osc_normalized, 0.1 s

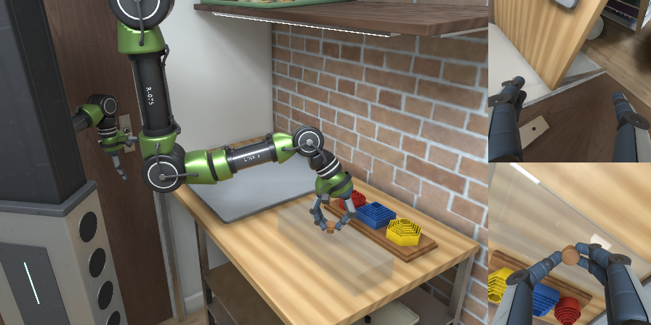R 166 -614 91, 0 1 -100, 16 99 1, 17, tips 0 -18 144, 12 17 146, -12 16 146. L 457 78 100, 53 -27 -80, -76 27 -60, 126, tips 0 75 145, 12 -74 147, -12 -74 147. Base. Camera -713 -603 682, 88 21 -43, 21 -98 -4

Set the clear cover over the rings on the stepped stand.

[-0.001, 0.002, 0.080, 0.000, 0.000, 0.000, 0.96, 0.000, 0.000, 0.000, 0.000, 0.000, 0.000, 0.000, 0.000, 0.000, 0.000, 0.000, 0.000, 0.000, 0.000, 0.000, -1.00, 0.000, 0.000, 0.000, 0.000, 0.000, 0.000, 0.000, 0.000, 0.000, 0.000, 0.000, 0.000]
